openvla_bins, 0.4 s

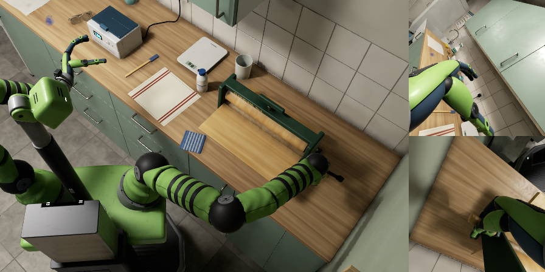R 468 114 1487, 57 -31 76, -33 76 56, 0, tips 16 37 146, 15 64 144, 6 36 66. L -416 -326 1465, 79 -51 34, 61 69 -38, 118, tips 15 27 141, 23 -110 144, 6 -110 144. Camera 2412, 1 -51 -86

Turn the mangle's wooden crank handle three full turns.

162 100 160 124 123 129 0 128 129 128 128 129 129 128 128 128 128 128 128 128 128 128 255 128 128 128 128 128 128 128 128 128
